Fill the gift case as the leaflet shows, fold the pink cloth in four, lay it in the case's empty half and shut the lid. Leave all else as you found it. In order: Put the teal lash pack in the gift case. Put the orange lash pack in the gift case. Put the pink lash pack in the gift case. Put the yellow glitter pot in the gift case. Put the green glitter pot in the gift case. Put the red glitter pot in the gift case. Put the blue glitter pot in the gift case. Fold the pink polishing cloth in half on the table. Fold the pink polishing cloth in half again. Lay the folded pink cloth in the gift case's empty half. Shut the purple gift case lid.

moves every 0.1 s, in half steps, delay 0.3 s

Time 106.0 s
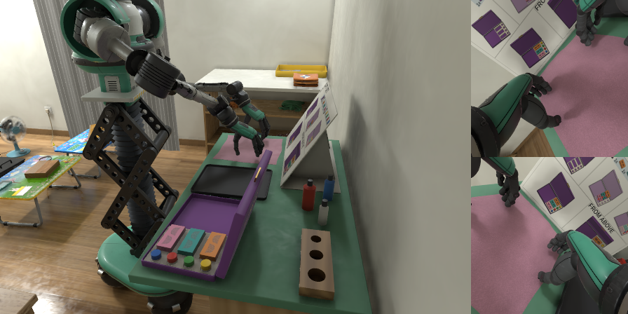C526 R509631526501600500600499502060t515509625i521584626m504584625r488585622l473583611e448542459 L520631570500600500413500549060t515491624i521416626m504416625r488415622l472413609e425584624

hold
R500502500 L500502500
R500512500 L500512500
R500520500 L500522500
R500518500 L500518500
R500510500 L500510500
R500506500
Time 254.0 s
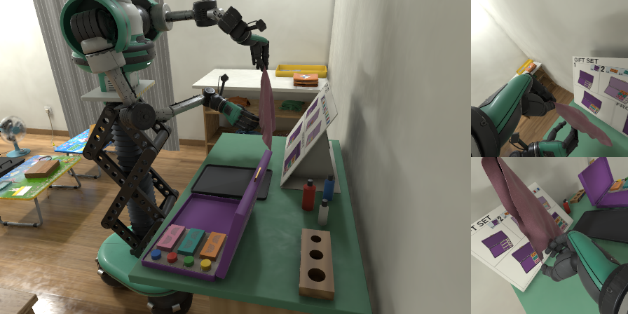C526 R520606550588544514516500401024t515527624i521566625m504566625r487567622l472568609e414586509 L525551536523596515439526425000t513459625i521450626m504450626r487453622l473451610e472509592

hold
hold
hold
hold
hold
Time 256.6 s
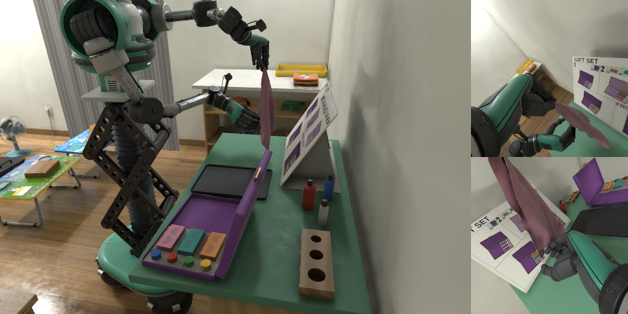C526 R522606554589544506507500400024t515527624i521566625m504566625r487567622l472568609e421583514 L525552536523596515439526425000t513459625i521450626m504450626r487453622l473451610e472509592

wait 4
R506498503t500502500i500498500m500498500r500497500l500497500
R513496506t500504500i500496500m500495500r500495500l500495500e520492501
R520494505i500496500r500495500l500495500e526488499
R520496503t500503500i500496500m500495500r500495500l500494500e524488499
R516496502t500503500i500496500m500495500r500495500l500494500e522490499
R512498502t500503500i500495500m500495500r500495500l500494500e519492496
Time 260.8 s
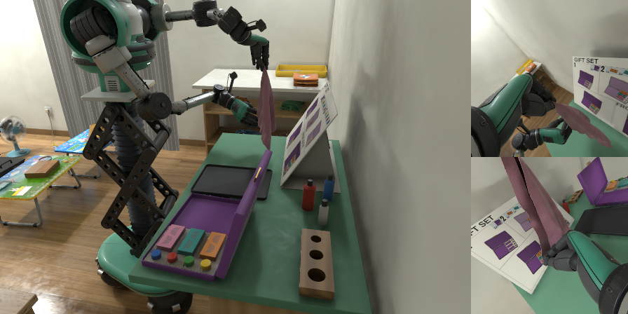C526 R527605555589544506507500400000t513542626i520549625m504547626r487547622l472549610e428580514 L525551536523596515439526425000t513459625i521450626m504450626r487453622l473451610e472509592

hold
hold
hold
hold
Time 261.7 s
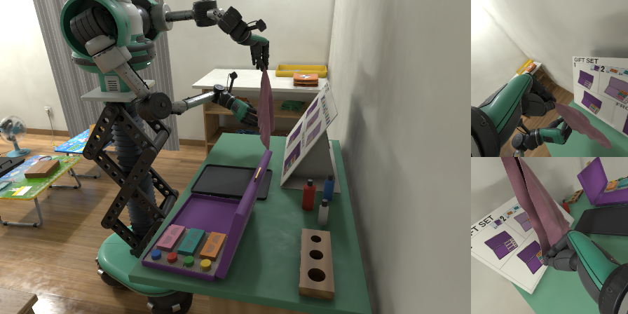C526 R527605555589544506507500400000t513542626i520549625m504547626r487547622l472549610e428580514 L525551536523596515439526425000t513459625i521450626m504450626r487453622l473451610e472509592

hold
hold
hold
hold
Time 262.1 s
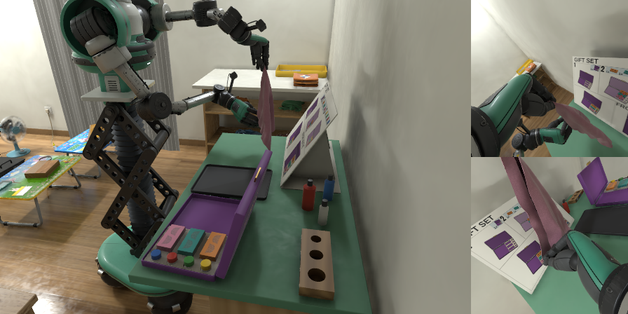C526 R527605555589544506507500400000t513542626i520549625m504547626r487547622l472549610e428580514 L525551536523596515439526425000t513459625i521450626m504450626r487453622l473451610e472509592

hold
hold
hold
hold
hold
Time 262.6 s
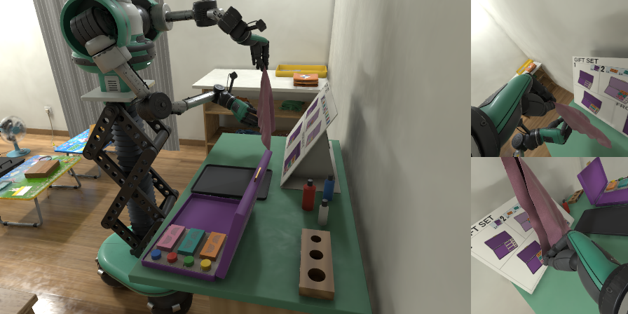C526 R527605555589544506507500400000t513542626i520549625m504547626r487547622l472549610e428580514 L525551536523596515439526425000t513459625i521450626m504450626r487453622l473451610e472509592

hold
hold
hold
hold
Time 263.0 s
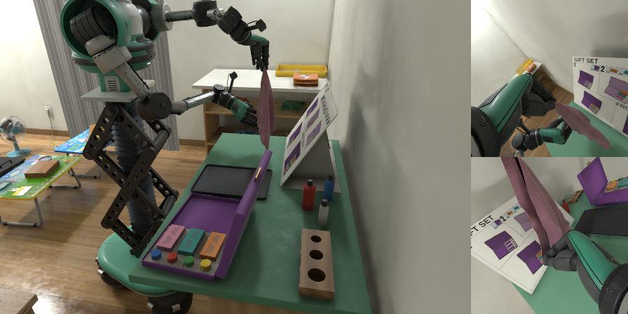C526 R527605555589544506507500400000t513542626i520549625m504547626r487547622l472549610e428580514 L525551536523596515439526425000t513459625i521450626m504450626r487453622l473451610e472509592

hold
hold
hold
hold
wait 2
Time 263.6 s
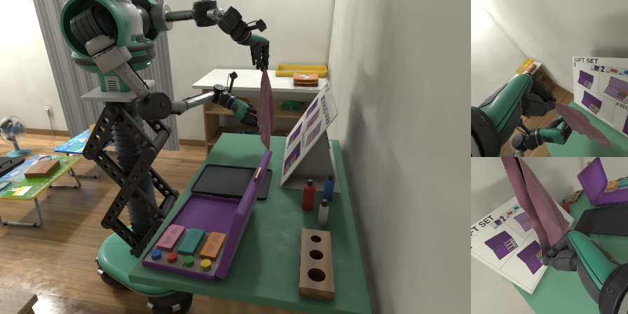C526 R527605555589544506507500400000t513542626i520549625m504547626r487547622l472549610e428580514 L525551536523596515439526425000t513459625i521450626m504450626r487453622l473451610e472509592

hold
hold
hold
hold
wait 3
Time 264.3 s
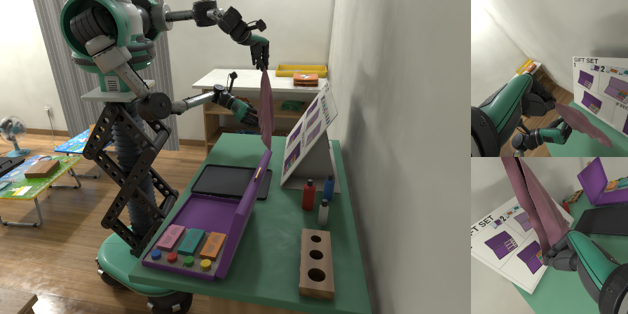C526 R527605555589544506507500400000t513542626i520549625m504547626r487547622l472549610e428580514 L525551536523596515439526425000t513459625i521450626m504450626r487453622l473451610e472509592

hold
hold
hold
hold
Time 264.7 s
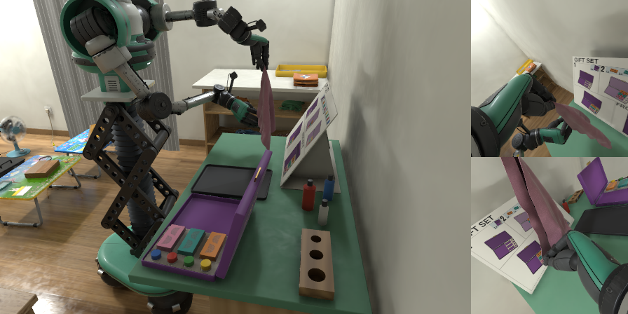C526 R527605555589544506507500400000t513542626i520549625m504547626r487547622l472549610e428580514 L525551536523596515439526425000t513459625i521450626m504450626r487453622l473451610e472509592

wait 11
Rt503517494i500493497m500499498r500504500l499503500e509496493
R498498500t502499498i501508501m499510500r499514502l497513501
Rt502481499i501524502m499526502r499524502l499524501e511496489
R496498499t501476499i501525501m500523501r500521500l501524500
Rt500479500i500518499m501513499r501512498e509496489
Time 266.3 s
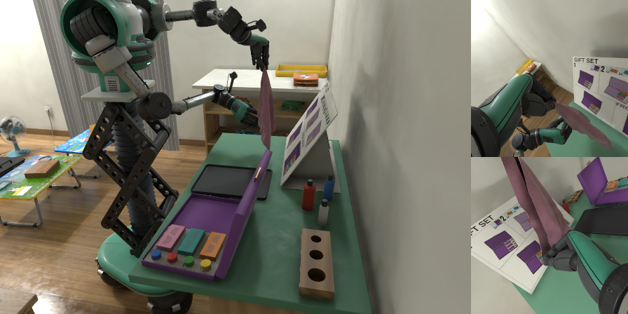C526 R527605555590544506507500400000t514542626i520549625m504549626r487549622l472551610e429579513 L525551536523596515439526425000t513459625i521450626m504450626r487453622l473451610e472509592

R496498499i500509498m501508498r501508498l502507499
Rm500505499l501503499e511494491
Rr500504500
Ri500501500e511494491
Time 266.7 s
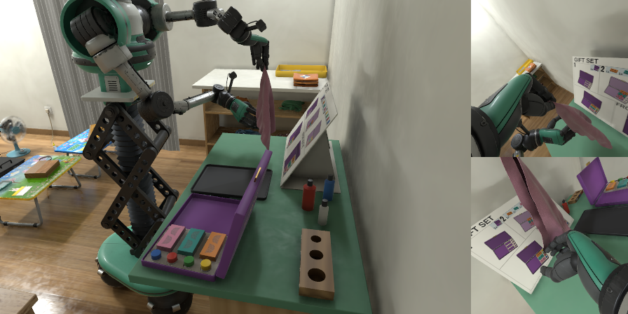C526 R527605554590544506507500400039t515519625i521574626m504572626r487572622l472577610e431579511 L525551536523596515439526425000t513459625i521450626m504450626r487453622l473451610e472509592

hold
Re511494491
hold
hold
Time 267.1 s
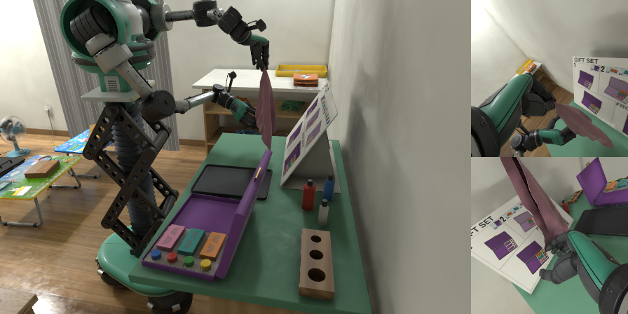C526 R526605554590544506507500400045t515517625i521576625m504577625r487577622l473579609e433577509 L525552536523596515439526425000t513459625i521450626m504450626r487453622l473451610e472509592

hold
R500498500
hold
hold
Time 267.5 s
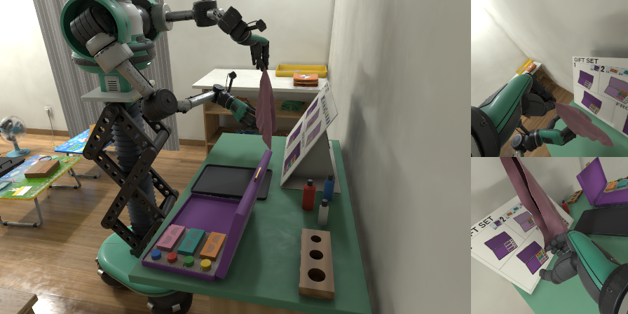C526 R526605554589544506507500400045t515517625i521577625m504577625r487577622l473579609e434577509 L525551536523596515439526425000t513459625i521450626m504450626r487453622l473451610e472509592

hold
hold
hold
hold
R496498498500498500500
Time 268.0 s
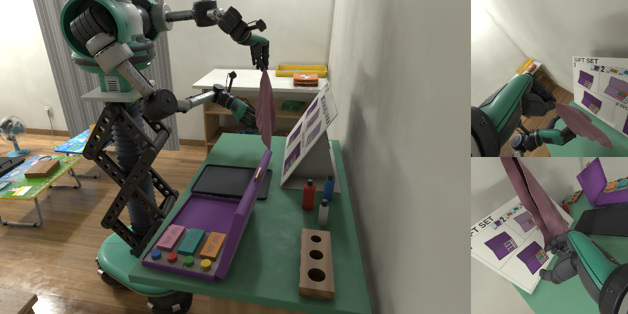C526 R526605554589544506507500400045t515517625i521577625m504577625r487577622l473579609e434577509 L525551536523596515439526425000t513459625i521450626m504450626r487453622l473451610e472509592

R477490487498488504500
R457484474497478510500e480512419
R444480463496472512500e466512401 L498498504508508503500
R441480454494468513500e446514400 L497498510515518508500
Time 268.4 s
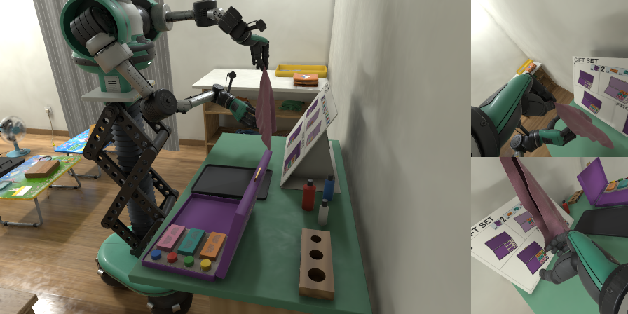C526 R524604553589545509511499401045t515517625i521577625m504577625r487577622l473579609e433578505 L525552536523596515439526425000t513459625i521450626m504450626r487453622l473451610e472509592

R442482448494466513500e441504396 L498498516521522511500
R447486445495466511500e450486389 L498500518523524511500
R451492441495466511500e456468385 L498500518523526513500
R456496438494466513500 L498500518525528513500
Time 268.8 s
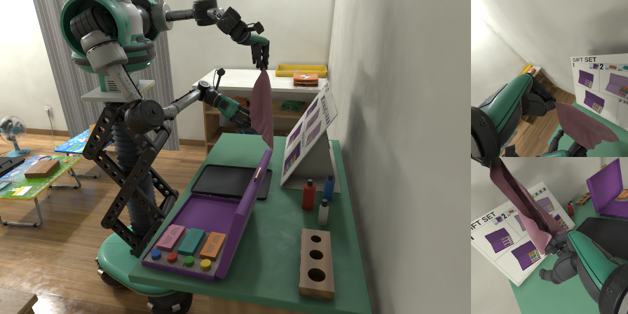C526 R512601544579555527533498406045t515517625i521577625m504577625r487577622l473579609e423580483 L524551538520595522430530435000t513459625i521450626m504450626r487453622l473451610e472508594

R464496435494466513500 L498498518525528513500
R470498436494466513500 L496498518525526513500
R479500441493464509500 L498498518523526511500
R487500448493464507500 L498500518523526511500
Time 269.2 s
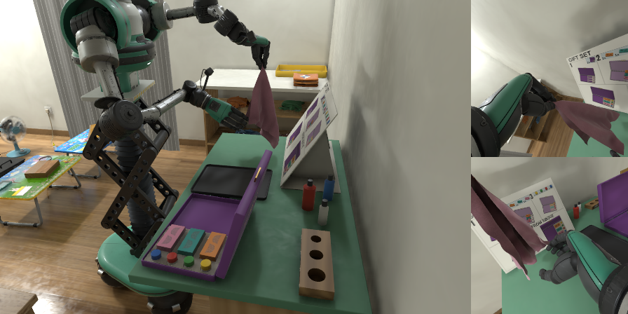C526 R502600532564563543556499417045t515517625i521577625m504577625r487577622l473579609e414571459 L524551543517592535416532457000t513459625i521450626m504450626r487453622l473451610e473505598

R494500453495464505500 L498500518525526513500
R498500455496464503500 L496500518525528513500
R502500454496462503500 L496500518525528513500e499482520
R504500452494462503500 L496500518523526513500e497476522
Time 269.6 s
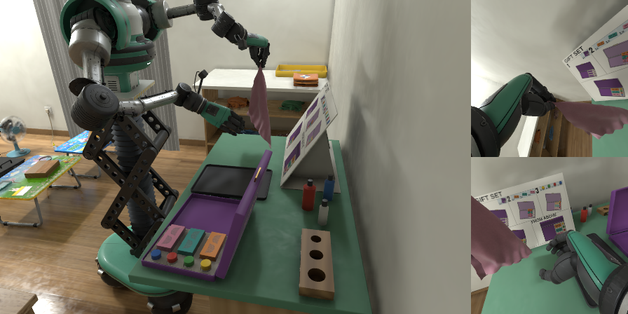C526 R498600520547569555576500435045t515517625i521577625m504577625r487577622l473579609e408554442 L523551547517586548407530480000t512459625i521450626m504449626r487453622l473451610e473502602

R506502452494464503500 L496500518523526513500e497480520
R506502454496464503500 L495500520523526513500
R507500461496470503500 L495500520525526513500
R508496469496476501500 L495498520525526511500
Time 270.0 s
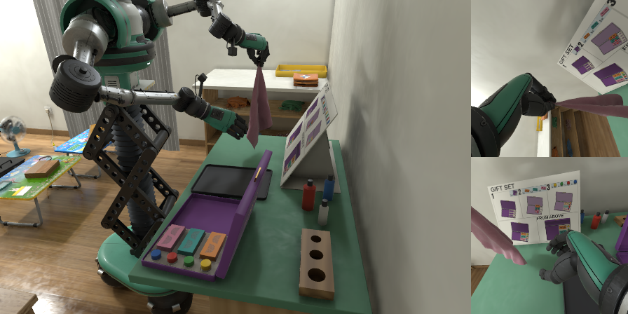C526 R498601510529573562591499459045t515517625i521577625m504577625r487577622l473579609e404539434 L522551551521578559403522505000t512459625i521450625m504449626r487453622l473451610e473498607

R504498482 L496500518523528513500
R501498494500496500500 L496502518523526513500
L494500515521522511500
L496498514515518508500
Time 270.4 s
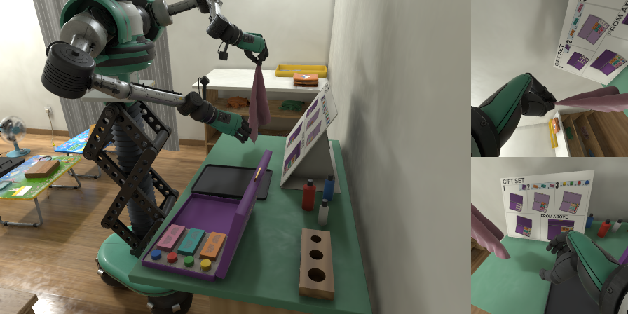C526 R499601504516575565597500476045t515517625i521577625m504577625r487577622l473579609e404532432 L522551556527568568404510528000t512459625i521450625m504449626r487453622l473451610e473495612

L499500508507510505500
hold
hold
L500498500500500500500
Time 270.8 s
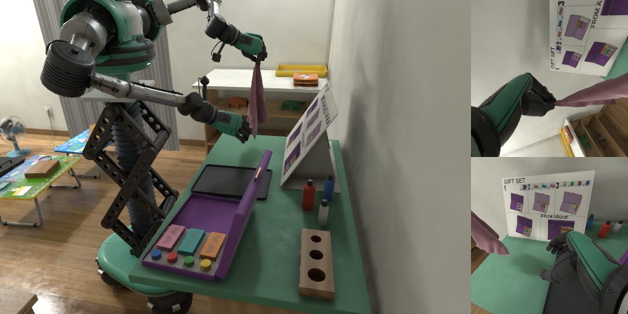C526 R499601504516574565597500476045t515517625i521577625m504577625r487577622l473579609e404532432 L521550559532562572409500540000t512459625i521450625m504449626r487453622l473451610e472494615

L498498500
hold
hold
hold
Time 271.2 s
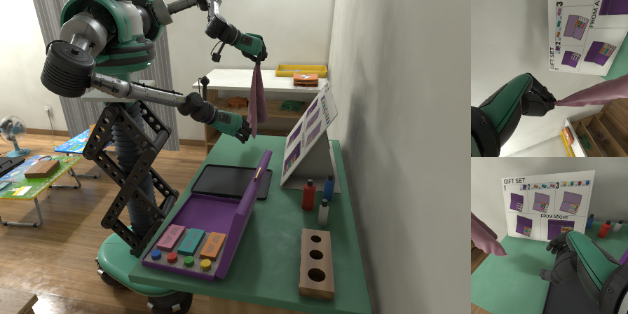C526 R499601504516574565597500476045t515517625i521577625m504577625r487577622l473579609e404532432 L521550559532562572409500541000t512459625i521450625m504449626r487453622l473451610e472494615

hold
hold
hold
hold
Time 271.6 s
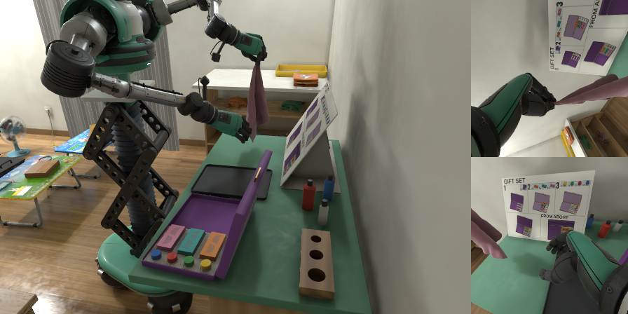C526 R499601504516574565597500476045t515517625i521577625m504577625r487577622l473579609e404532432 L521550559532562572409500541000t512459625i521450625m504449626r487453622l473451610e472494615

hold
hold
hold
hold
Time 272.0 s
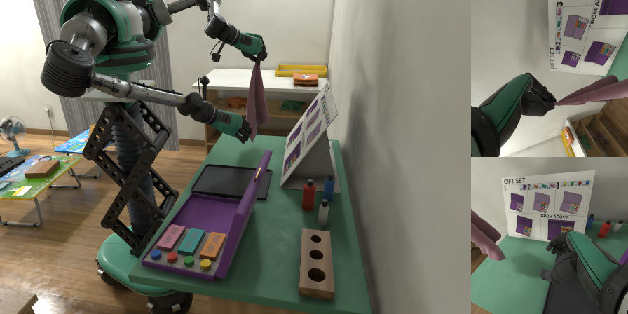C526 R499601504516574565597500476045t515517625i521577625m504577625r487577622l473579609e404532432 L521550559532562572409500541000t512459625i521450625m504449626r487453622l473451610e472494615

hold
hold
hold
hold
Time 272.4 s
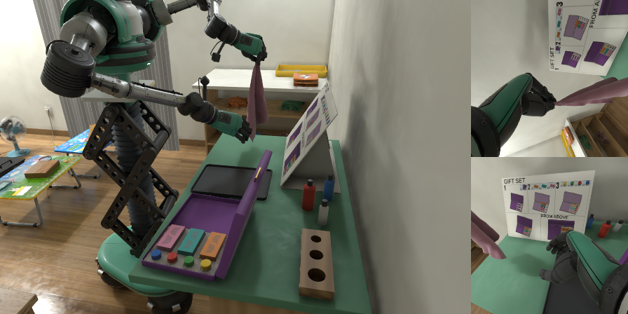C526 R499601504516574565597500476045t515517625i521577625m504577625r487577622l473579609e404532432 L521550559532562572409500541000t512459625i521450625m504449626r487453622l473451610e472494615

hold
hold
hold
hold
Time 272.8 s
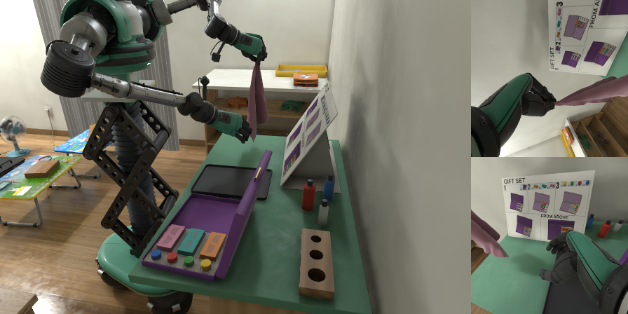C526 R499601504516574565597500476045t515517625i521577625m504577625r487577622l473579609e404532432 L521550559532562572409500541000t512459625i521450625m504449626r487453622l473451610e472494615

hold
hold
hold
hold
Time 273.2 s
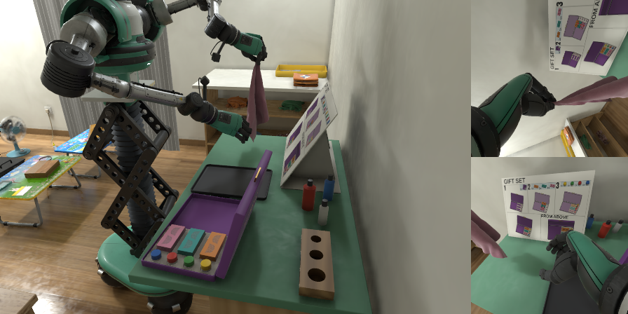C526 R499601504516574565597500476045t515517625i521577625m504577625r487577622l473579609e404532432 L521550559532562572409500541000t512459625i521450625m504449626r487453622l473451610e472494615

hold
hold
hold
hold
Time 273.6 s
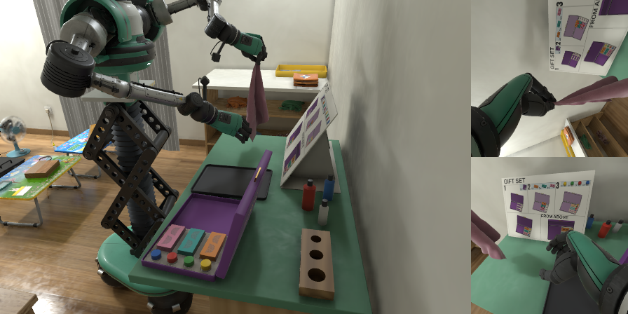C526 R499601504516574565597500476045t515517625i521577625m504577625r487577622l473579609e404532432 L521550559532562572409500541000t512459625i521450625m504449626r487453622l473451610e472494615

hold
hold
hold
hold
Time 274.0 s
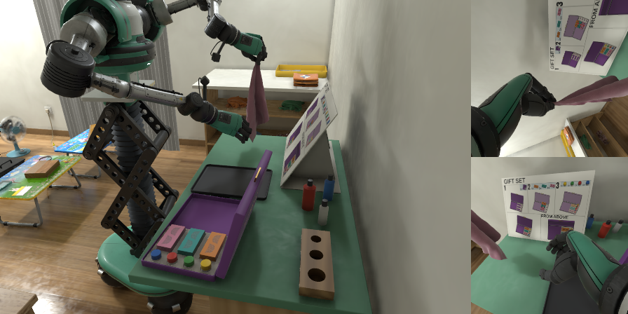C526 R499601504516574565597500476045t515517625i521577625m504577625r487577622l473579609e404532432 L521550559532562572409500541000t512459625i521450625m504449626r487453622l473451610e472494615

hold
hold
hold
hold
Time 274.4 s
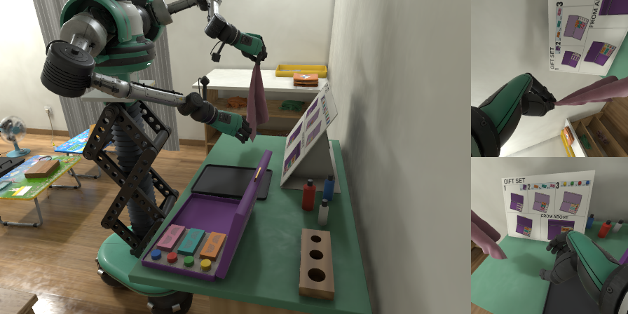C526 R499601504516574565597500476045t515517625i521577625m504577625r487577622l473579609e404532432 L521550559532562572409500541000t512459625i521450625m504449626r487453622l473451610e472494615

hold
hold
L498500502503516506500
L496500503504532513500
L493498505504540515500e491486555
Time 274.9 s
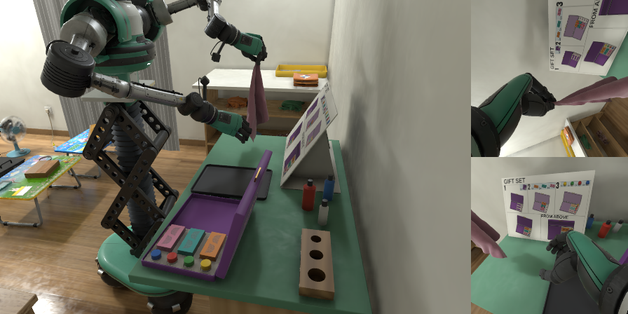C526 R499601504516574565597500476045t515517625i521577625m504577625r487577622l473579609e404532432 L521550559532562572409500541000t512459625i521450625m504449626r487453622l473451610e472494615

L493498507504544517500
L493498507506546519500
L495498505506546519500
L495498505504544519500e482496558
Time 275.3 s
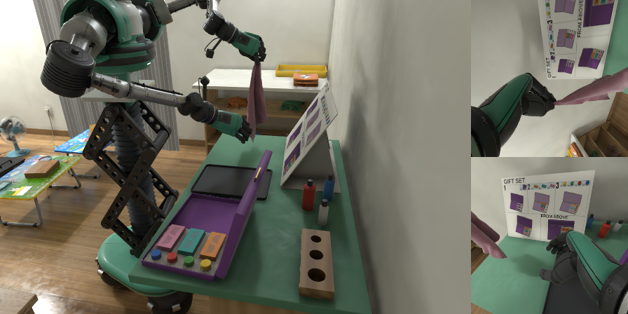C526 R499601504516574565597500476045t515517625i521577625m504577625r487577622l473579609e404532432 L520550559544563564424489564000t511459625i521451625m504449626r487453622l473451610e470492626

R500500500 L495498505504544519500
L495498507506546519500
L495498507506546519500
L495500507504546519500
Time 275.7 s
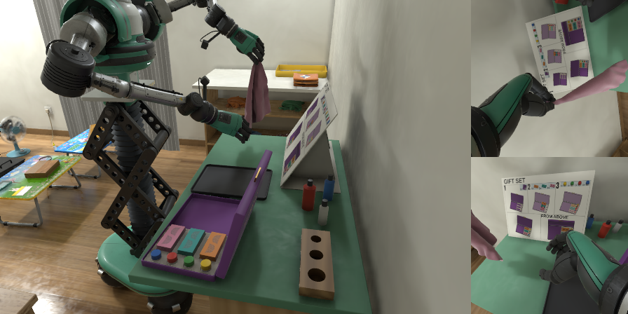C526 R499601504516574565597500476045t515517625i521577625m504577625r487577622l473579609e404532432 L520550560555567549452477585000t511459625i521451625m504449626r487453622l473451610e467491638

L497500508504546519500
L497498506506546519500
L497498506508546519500
L497500506510546517500e499508506
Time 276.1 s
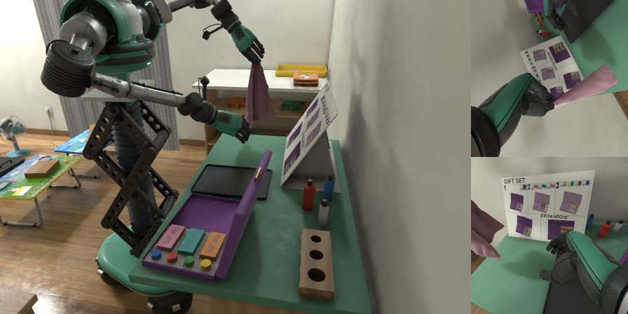C526 R499601504516574565597500476045t515517625i521577625m504577625r487577622l473579609e405532432 L519550560560574532487469594000t511459624i520452625m504448626r487453622l473451610e463493647

L498500504514546514500
L498500504517546512500
L498500504519546512500
L498500504519546510500
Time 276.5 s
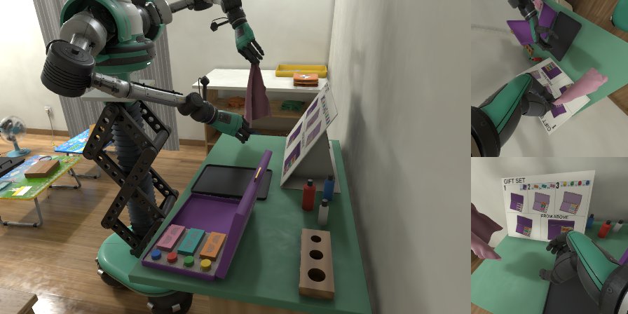C526 R499601504516575565597500476045t515517625i521577625m504577625r487577622l473579609e405532432 L518550561559579518523462590000t510459624i520452625m504448626r487453622l473451610e463496649

L498500502519546510500
L500500502519544510500
L498500502519544510500e514500468
L498502504519546510500
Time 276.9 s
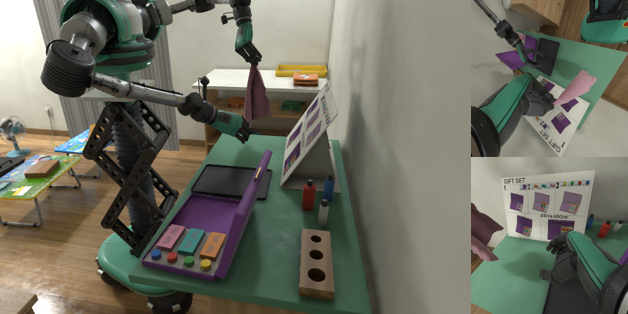C526 R499601504516575565597500476045t515517625i521577625m504577625r487577622l473579609e405532432 L518551561556582509555454570000t510459624i520452625m504448627r487453622l473451610e466498645

L499500504519546508500
L500500502519544510500e513496459
L498500502519544510500
L498500502519544510500
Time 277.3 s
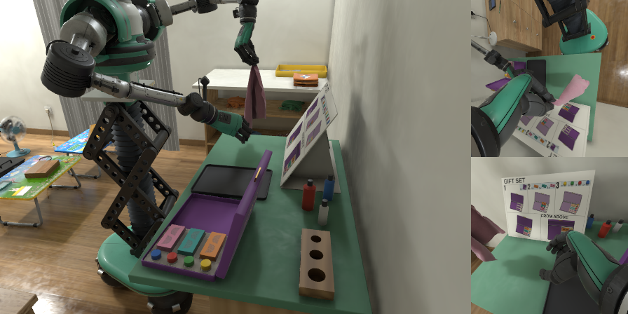C526 R499601504516574565597500476045t515517625i521577625m504577625r487577622l473579609e404532432 L517551562552585502578452540000t510458624i520453625m504448627r487453622l473451610e469498638

L500500502519544508500
L500500502515538508500
L498500502513530506500
L498500500508516503500
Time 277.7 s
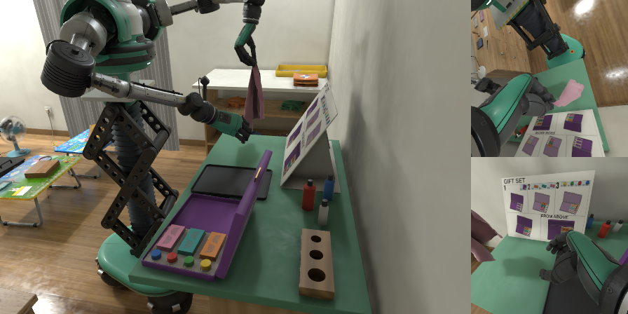C526 R499601504516575565597500476045t515517625i521577625m504577625r487577622l473579609e405532432 L517551562545589498589455505000t510458624i520453624m504447627r487453622l473451610e471498629

hold
hold
hold
hold
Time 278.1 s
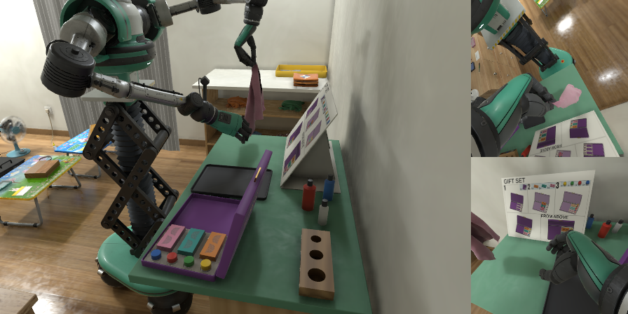C526 R499601504516574565597500476045t515517625i521577625m504577625r487577622l473579609e405532432 L516551562542591497590458490000t509458624i520453624m504447627r487453622l473451610e472498626

hold
hold
hold
hold
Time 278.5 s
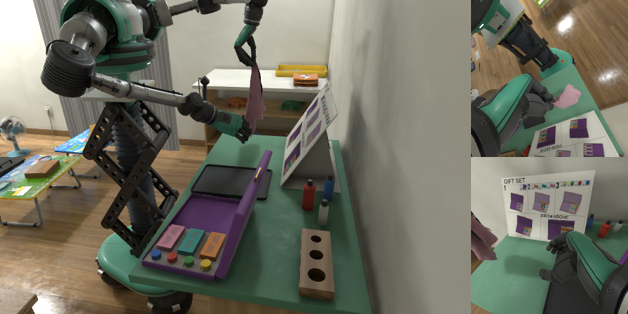C526 R499601504516574565597500476045t515517625i521577625m504577625r487577622l473579609e405532432 L516552562542591497590458490000t509458624i520453624m504447627r487453622l473451610e472498626

hold
hold
hold
hold
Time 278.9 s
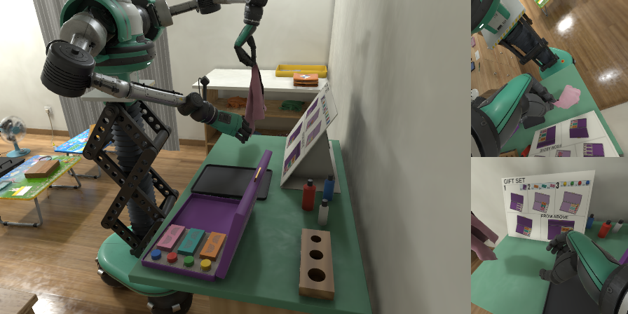C526 R499601504516574565597500476045t515517625i521577625m504577625r487577622l473579609e405532432 L516551562542591497590458491000t509458624i520453624m504447627r487453622l473451610e472498626

hold
hold
hold
hold
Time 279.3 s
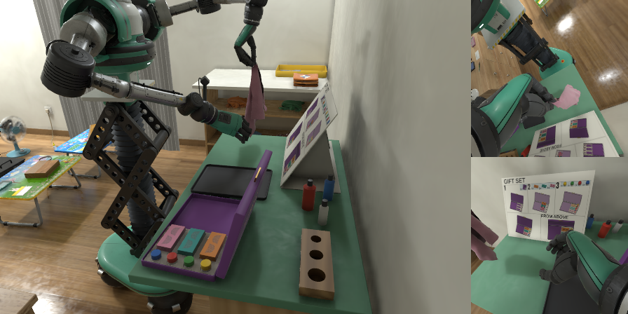C526 R499601504516574565597500476045t515517625i521577625m504577625r487577622l473579609e405532432 L516551562542591497590458491000t509458624i520453624m504447627r487453622l473451610e472498626

hold
hold
hold
hold
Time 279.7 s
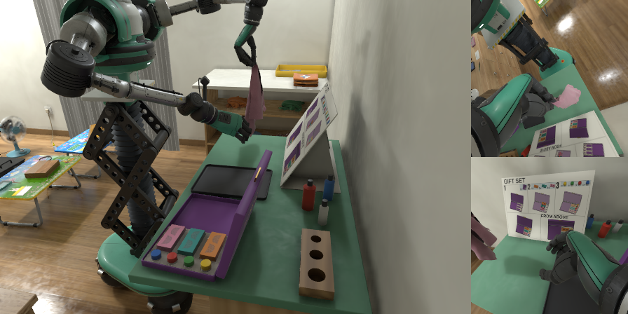C526 R499601504516574565597500476045t515517625i521577625m504577625r487577622l473579609e405532432 L516551562542591497590458491000t509458624i520453624m504447627r487453622l473451610e472498626

hold
hold
hold
hold
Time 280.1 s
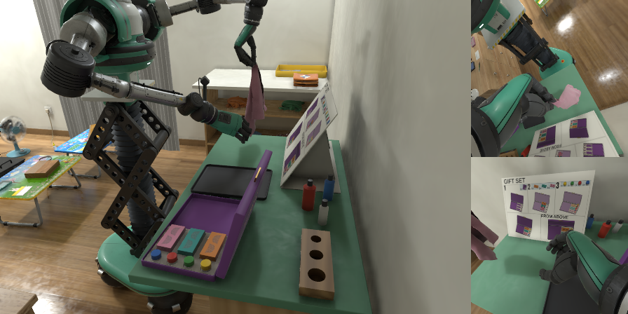C526 R499601504516574565597500476045t515517625i521577625m504577625r487577622l473579609e405532432 L516551562542591497590458491000t509458624i520453624m504447627r487453622l473451610e472498626

hold
hold
hold
hold
